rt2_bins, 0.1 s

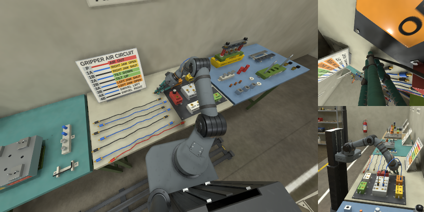R 637 24 21, 8 68 -73, -8 -73 -68, 21. Base. Head -13 55. Camera 10 153 714, 56 -13 -82, -22 -98 0

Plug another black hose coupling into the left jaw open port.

0 128 128 127 128 128 128 213 128 128 128 128 128
